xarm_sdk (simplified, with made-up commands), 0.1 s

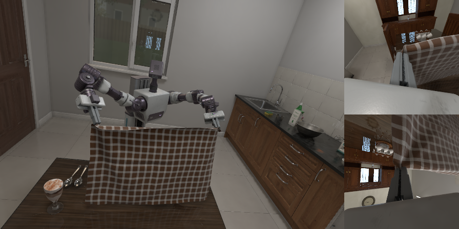R 424 -708 440, 81 -15 -57, 2 97 -23, 2. L 759 -233 443, 66 -73 -17, -73 -57 -36, 2. Camera 1066 -1094 832, -54 75 -38, 76 63 18
right.set_servo_cartesian([424.5, -708.3, 440.0, -157.8, 51.9, -163.4])
right.set_gripper_position(19)
left.set_servo_cartesian([759.2, -233.1, 442.9, -115.1, -66.2, -115.0])
left.set_gripper_position(16)

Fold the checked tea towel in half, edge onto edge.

right.set_servo_cartesian([401.6, -692.3, 352.3, -163.2, 40.4, -167.8])
right.set_gripper_position(40)
left.set_servo_cartesian([737.3, -216.7, 355.0, -134.1, -63.3, -98.7])
left.set_gripper_position(0)
